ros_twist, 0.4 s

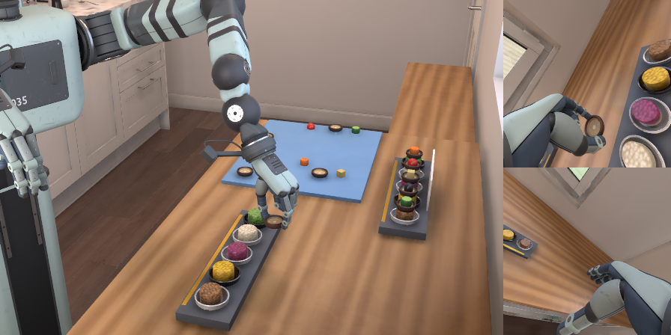R 511 -235 284, 0 0 -100, 100 0 0, 81, tips 13 -10 103, 18 89 104, 3 90 105, -11 90 102. L 617 166 80, 0 0 -100, -100 3 0, 21, tips 12 -15 104, 12 -61 105, 5 -37 58, -8 -34 52. Base. Camera 1221 -558 639, -61 66 -43, 74 67 0

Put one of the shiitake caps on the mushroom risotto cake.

right_twist: {linear: {x: 0.000, y: -0.001, z: 0.000}, angular: {x: 0.00, y: 0.00, z: 0.00}}
right_gripper: {position: 0.081}
right_thumb: {thumb_x: 0.000, thumb_y: 0.000, thumb_z: 0.000}
right_index: {index_x: 0.000, index_y: 0.000, index_z: 0.000}
right_middle: {middle_x: 0.000, middle_y: 0.000, middle_z: 0.000}
right_ring: {ring_x: 0.000, ring_y: 0.000, ring_z: 0.000}
left_twist: {linear: {x: 0.032, y: -0.226, z: 0.000}, angular: {x: 0.00, y: 0.00, z: -0.35}}
left_gripper: {position: 0.006}
left_thumb: {thumb_x: 0.000, thumb_y: 0.000, thumb_z: 0.000}
left_index: {index_x: 0.000, index_y: 0.000, index_z: 0.000}
left_middle: {middle_x: 0.000, middle_y: 0.000, middle_z: 0.000}
left_ring: {ring_x: 0.000, ring_y: 0.000, ring_z: 0.000}
cmd_vel: {linear: {x: 0.000, y: 0.000}, angular: {z: 0.000}}
